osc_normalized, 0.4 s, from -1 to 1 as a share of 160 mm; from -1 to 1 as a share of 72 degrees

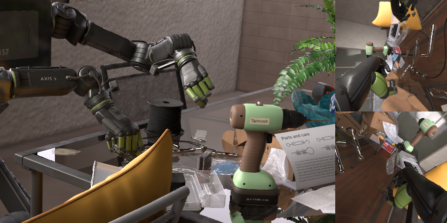R 551 -25 13, 5 2 -100, 98 17 5, 4, tips 18 33 106, 18 61 108, 6 43 73, -10 40 66, -21 39 59. L 610 249 119, 56 24 -80, -47 88 -6, 13, tips 17 -27 106, 17 -67 107, 7 -43 74, -10 -40 66, -21 -40 59. Camera 1435 -1062 481, -57 78 -24, 80 60 7

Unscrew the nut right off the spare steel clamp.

[-0.010, -0.002, -0.003, 0.005, -0.001, -0.646, 0.93, 0.000, 0.000, 0.000, 0.000, 0.000, 0.000, 0.000, 0.000, 0.000, 0.000, 0.000, 0.000, 0.000, 0.000, 0.000, 0.000, 0.000, 0.000, 0.000, 0.000, 0.000, 0.72, 0.000, 0.000, 0.000, 0.000, 0.000, 0.000, 0.000, 0.000, 0.000, 0.000, 0.000, 0.000, 0.000, 0.000, 0.000]
